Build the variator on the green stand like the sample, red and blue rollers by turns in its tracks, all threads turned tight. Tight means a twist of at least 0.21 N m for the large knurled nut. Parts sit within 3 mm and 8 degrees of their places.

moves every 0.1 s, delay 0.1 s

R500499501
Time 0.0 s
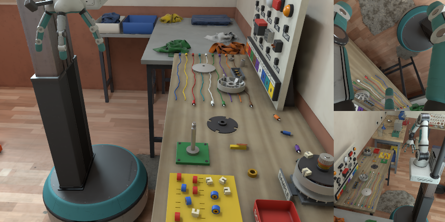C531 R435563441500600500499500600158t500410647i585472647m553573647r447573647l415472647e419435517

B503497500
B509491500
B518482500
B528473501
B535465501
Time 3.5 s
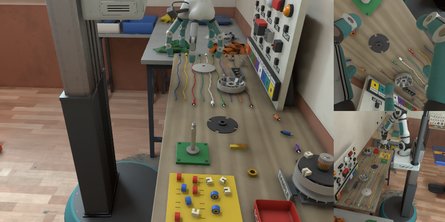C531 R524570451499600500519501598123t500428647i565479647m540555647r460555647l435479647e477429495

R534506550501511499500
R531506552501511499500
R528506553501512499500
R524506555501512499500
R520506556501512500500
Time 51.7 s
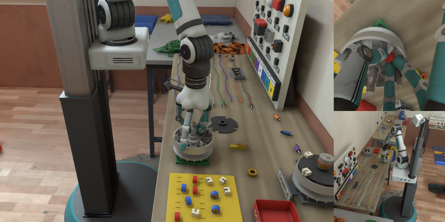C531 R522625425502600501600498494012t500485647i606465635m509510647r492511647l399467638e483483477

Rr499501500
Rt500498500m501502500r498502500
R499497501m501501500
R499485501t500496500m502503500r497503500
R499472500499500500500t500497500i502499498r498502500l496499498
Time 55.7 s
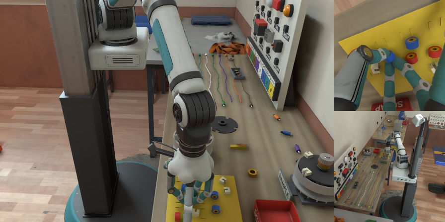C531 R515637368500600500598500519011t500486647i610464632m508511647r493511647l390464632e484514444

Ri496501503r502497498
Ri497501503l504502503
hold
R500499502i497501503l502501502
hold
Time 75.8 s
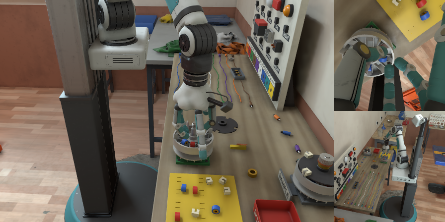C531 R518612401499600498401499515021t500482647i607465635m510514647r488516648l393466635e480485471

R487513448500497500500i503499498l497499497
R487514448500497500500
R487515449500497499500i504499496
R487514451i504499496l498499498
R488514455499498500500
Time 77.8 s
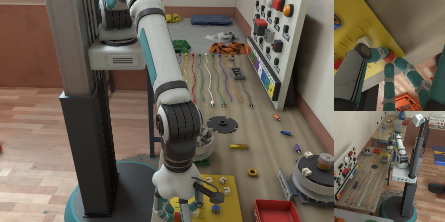C531 R507637356500600500400500507016t500485647i612464629m510513647r490513647l389464631e480521439

Rt500501499m499498499r501498499
Rt500504498i498500502m498497498r503496498l502501502
Rt500504497i496501504l506502505
Rt500505498i494502505
Ri495502505l506502505
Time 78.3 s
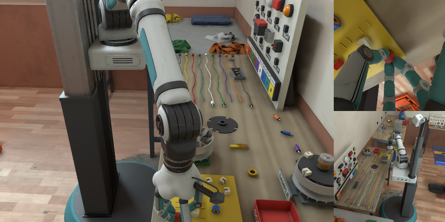C531 R507637356500600500400500507011t500486647i611464631m508511647r492511647l389464631e480521439

Ri496501503m498497498l505502504
Ri496501503l505502504
R499494502
R500482503500498500500
R503470508500492500500i498501502
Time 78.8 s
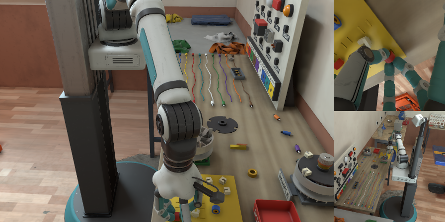C531 R507636356500600500400500507011t500487647i604466637m508511647r492511648l397467637e480520439

R507462520500483500500
R511464533500474500500
R515474543500467500500i502499498
R517484549500463500500
R518489551500462500500
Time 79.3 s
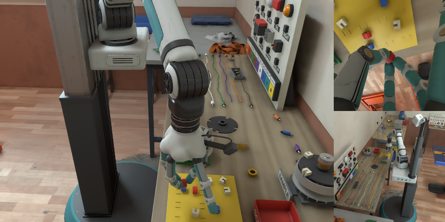C531 R512620369500600499405500469011t500487647i603467638m508511647r492511648l398467638e481503451

R519490552500462500500i499500500r502496498
R519489552500462500500i497501502
R518489552500462501500
R518490552501463501500
R516496548501467501500
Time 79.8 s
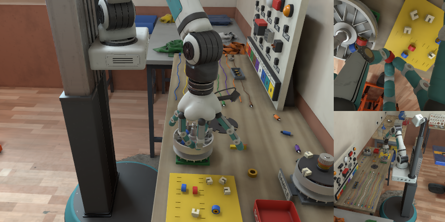C531 R523614398500600498450498414011t500487647i602467638m508511647r492511647l398467638e483488468

R513507539500475500500
R509517527500484500500
R505522514501492500500m499497499r501495497
R501519505
R500509501
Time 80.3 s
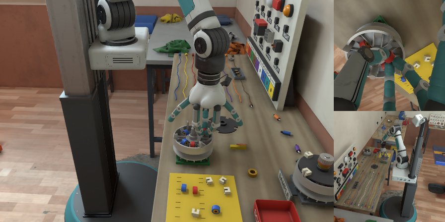C531 R529620416500600498489498401010t500487647i602467638m508511647r492511647l398467638e486485475

hold
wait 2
R499499500
hold
R499499500t500505497m500498499r501496498
R499499500
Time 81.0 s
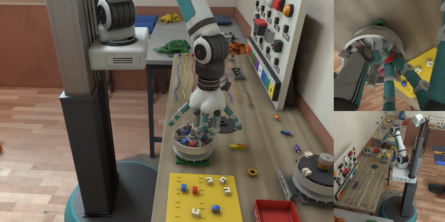C531 R529622416500600499489499401010t500487647i601467638m508511647r492510647l398467638e487486474

R499499500
hold
hold
R499500500499498498500
R499501500498496497500
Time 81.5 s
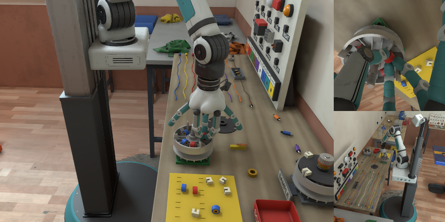C531 R529622416501600499489499401010t500487647i601467638m508511647r492511647l398467638e487486473

R499504501
R499506501
R499505501500500499500
hold
R499499501
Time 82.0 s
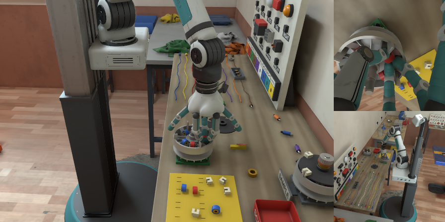C531 R529625415504600497492497400010t500487647i601467638m508511647r492510647l398467638e487487473

hold
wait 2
Rt500503499m500498500r501498500
R499499501500500499500t500499500m500499500r500499500
Rm500501500r500501500
Rm501501499r499501499
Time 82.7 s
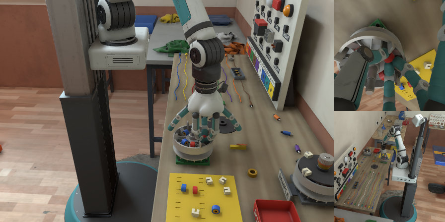C531 R529624416504600497492497400012t500485647i601467638m508511647r492511647l398467638e486486473

Rt500500499m501502500
Rt500499500r498502500
Rt500498500m502502500
R499497500i502499499m501501500l498499499
R499485500500497500500t500495500i505499497m503503500r497504500l496499497
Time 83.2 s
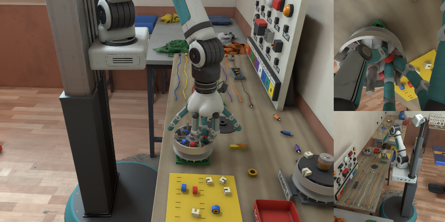C531 R529624416504600497492498400016t500484647i602467638m509513647r490513647l398467638e486486473

R499471498500493501500i507498494m502503500r498503500l493498495
R497463489501479501500i507498494l493498494
R495463480503465501500i504499497l494498495
R493476472504459501500i507498494l496498496
R492492466503458500500i504499496
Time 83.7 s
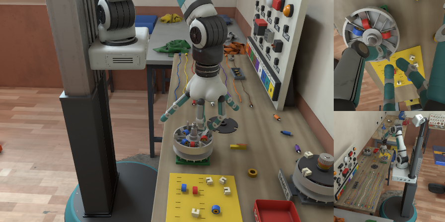C531 R528608409504600501531500405024t500480647i609465633m511516646r488516647l389464631e482483476

R492504464503458499500i503499497
R492509464504457498500l497499497
R491512465504456497500i504499496
R491514464503455496500i503499497
R491518465503455495500l498500498
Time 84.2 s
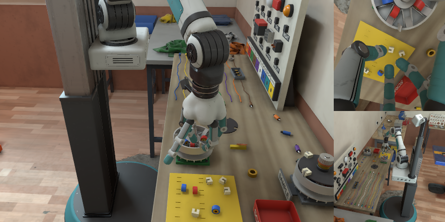C531 R523612389502599511591503459024t500480647i611464631m512516647r488516647l388463630e483494461

R491525468504456495500
R493530475503462495500
R496531486501476496500l497499497
R499524495500489498500
R499511500
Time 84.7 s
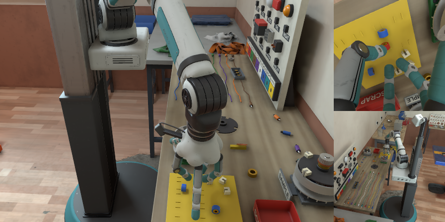C531 R520627376501598518598495522024t500480647i611464631m511516647r488516647l389464631e485512446

R499502501l498499498
hold
hold
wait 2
R500498502
hold
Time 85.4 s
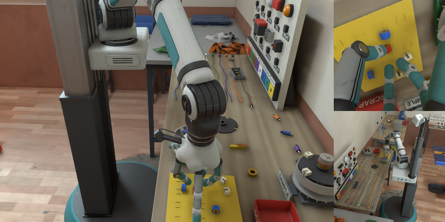C531 R520629376501598518597495523024t500480647i611464631m511516647r488516647l387463629e485514445

hold
hold
R499507501
R499514501
R500517501l501500500
R500515500t500502500i502499498m499499500r502498500
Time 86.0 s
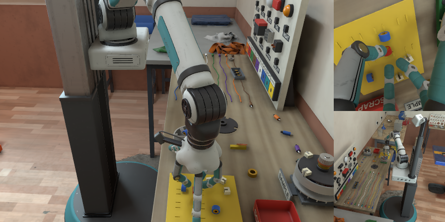C531 R520632376500598518597495523024t500480647i611464631m511516647r488516647l387463629e486516444

R499510501t500506500m497496500r504496500
R499503501r504495500
Rt500506500m497496500r504495500
Rt500506500m497496500r504495500
Rt500501499m500499499r504495499
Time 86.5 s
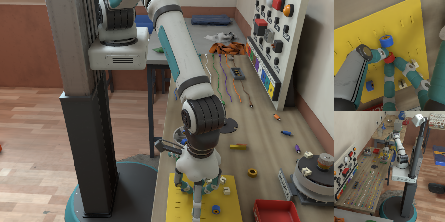C531 R520637376501598518597495523014t500485647i613463629m509513647r492512647l391464633e486519443

Rt500503498m499498498r501497498
Rt500505497i498501502m497496498r502496497l498499498
Ri496501503l499500499
Ri496501504m498497499r502497498l500501500
Ri497501503l500501500
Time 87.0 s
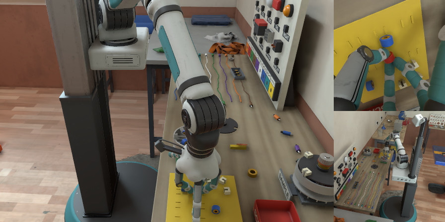C531 R520637376501598518597495523011t500486647i610464632m508512647r493510647l392465634e486518443

R500497501
R499487502499498499500l499499499
R499474505499495499500
R497462513498486498500
R495457524497475496500
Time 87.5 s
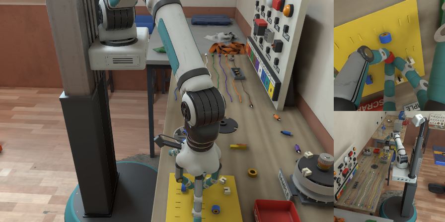C531 R520632377501599517596495526011t500487647i606465635m508512647r493510647l396466637e486514445

R493460536497467495500
R491468544497463495500
R490473548497461496500
R490477549497461497500
R491485549497463497500
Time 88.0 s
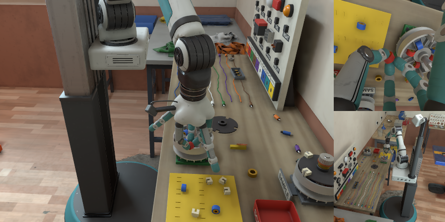C531 R516612396501599511563491577011t500487647i606465635m508512647r493510647l396466637e480490464

R491496546497465497500
R493513536498470498500
R495527524499477499500
R498530512499487499500
R499525504500494500500
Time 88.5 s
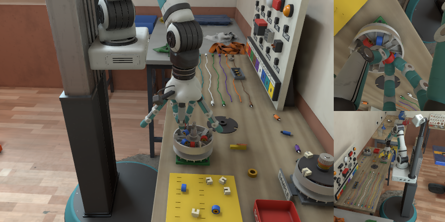C531 R512615417500600506507494600011t500487647i606465635m508512647r493510647l396466637e477481477

R500514501500498500500
hold
R499499501
Rm498497498r501496498
hold
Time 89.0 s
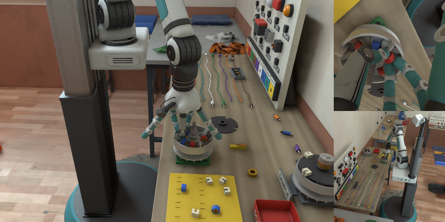C531 R512622418500600505501495600011t500487647i606465635m508512647r493510647l396466637e479483474

R500499500500495500500
R499499499499491500500
R499501499499493499500
R500503500
R500503501
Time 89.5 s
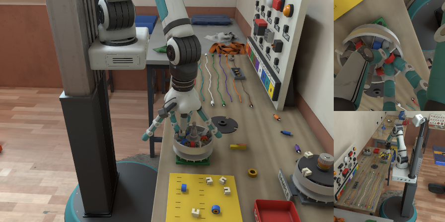C531 R512622418500600504493496600011t500487647i606465635m508512647r493510647l396466637e479483474

hold
hold
hold
R499499501500500501500t500503498i500500499m499497498r501497498
R499499501500500502500t500501500m500499500r500499500l499500499
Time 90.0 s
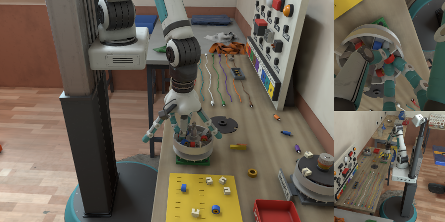C531 R512623418501600504492496600011t500487647i606465635m508512647r493510647l396466637e479483473

Rt500499500m500501500r500501500l499500500
Ri502499498m500501500
Rm501501500r499501500
Rt500499500m501501500l499500500
Rt500497500i504499497m502503500r498502500
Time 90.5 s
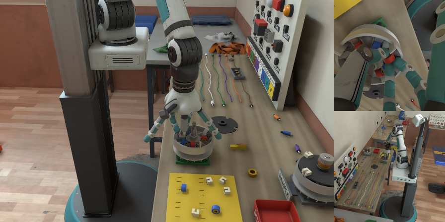C531 R512623418499600505492495600013t500485647i602467638m508513647r492511647l396466637e480484473

R500497500t500499500m501501500r499501500l501500501
R500486501500500499500t500496500m503504500r497504500l500499500
R499474500i506498495r497504500l495498496
R499468499500501499500t500497499m502501500r498503499
R499471495500505500500t500499499i506498494l493498494
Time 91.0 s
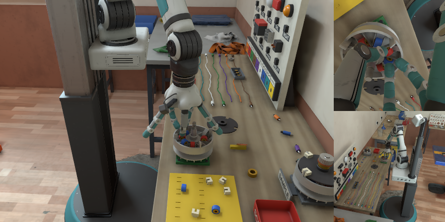C531 R512617418500600505492495600021t500481647i605466636m511516647r490514647l395466636e478481476

R500486485500515501500m500499500l496499496
R501502474499526501500i504499496l496499496
R501510468499536501500i504499496l497499497
R500512467499543501500i506498494
R500513468499545501500i504499496
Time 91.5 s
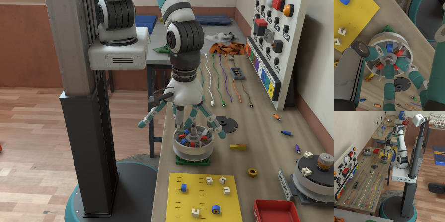C531 R512612408500600504530496595023t500480646i608465633m512516647r489516646l389464630e477483473

R500512468498545502500
R500512468498545501500
R500512468498545501500
R500513467498544501500
R501515469498539500500
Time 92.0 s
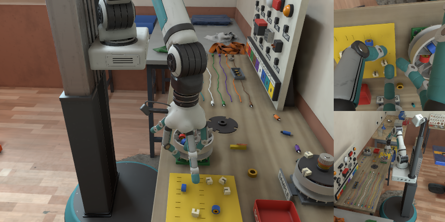C531 R513620389500600502592500539023t500480646i608465633m511516647r489516646l387463629e480493460

R500518479499526500500
R500519490499512500500
R500512497499504500500
R499503500
hold
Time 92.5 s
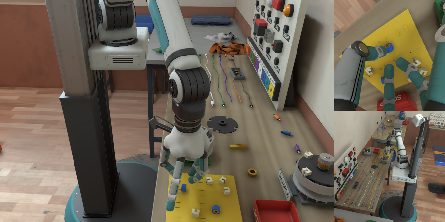C531 R513629379500600501600501498023t500480646i608465633m511516647r489516646l387463629e482502452

hold
R500507501
R500515501499500499500
R500517501
R500514501t500501500m499499500r501499500
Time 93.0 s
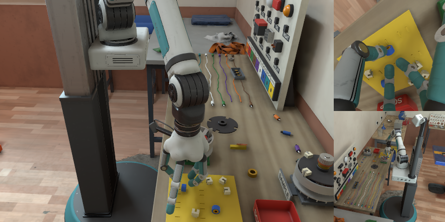C531 R513632379500600500600500498023t500480646i608465633m511516647r489516646l387463629e483504451

R500509501t500505500m497496500r503496500
hold
R499499501t500505500m497496500r503496500
Rt500505500m497496500r503496500
Rt500505500r503496500
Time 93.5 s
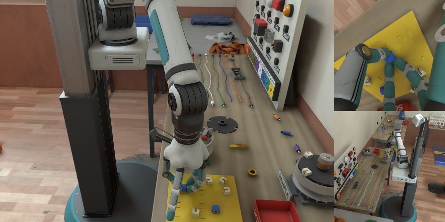C531 R513637379500600500600500498014t500485647i608465633m509512647r491512647l387463629e483506449

Rt500499500m500500499r502497500
Rt500504497i503499497m497496497r502497497l502501502
Ri501499499l505502505
Rt500506497i500499500r501498498l506502505
Rt500505498i499500500l505502504
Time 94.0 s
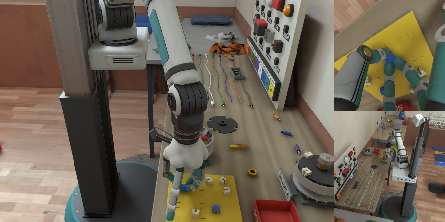C531 R513637379500600500600500498011t500486647i608465634m508511647r493510646l389464631e483506449

R500497501r502497499
R500486501i499501500l504501503
R500474502i496502503m498496498r502496498l504501503
R500466504500499500500
R502464508500496500500
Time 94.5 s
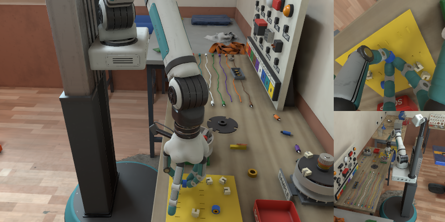C531 R513631379500600499600500498011t500487647i606466635m508511647r493511647l396466637e482503451

R508470522500486500500
R514478536501476500500
R519482545501468500500
R520483548500465500500
R518484546500468500500
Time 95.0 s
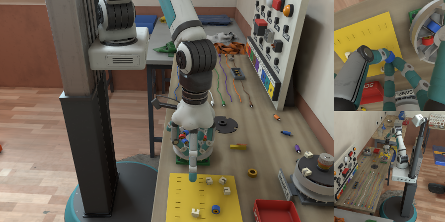C531 R519617393501600500595499532011t500487647i602467637m508511647r493511647l398467638e482491464

R515488539500474500500
R510501526501484500500i499500501m499496499
R505514514501493500500
R502522506
R500523502
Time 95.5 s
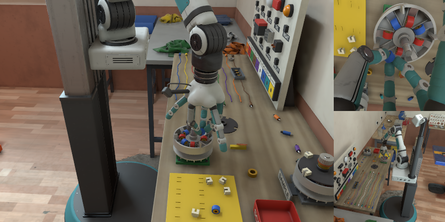C531 R526615411500600500574500567011t500487647i602467638m508511647r493511647l398467638e484485474

R499514501500500500500
R499504500
hold
hold
R499499501498501498500
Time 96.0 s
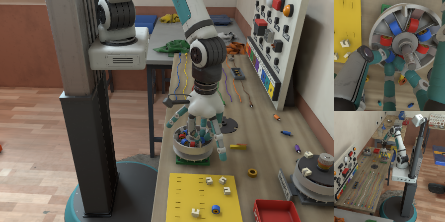C531 R527622411500600500574500567011t500487647i602467638m508511648r493511647l398467638e486488471

R498500501497502497500
R498502501
R499504501
hold
hold
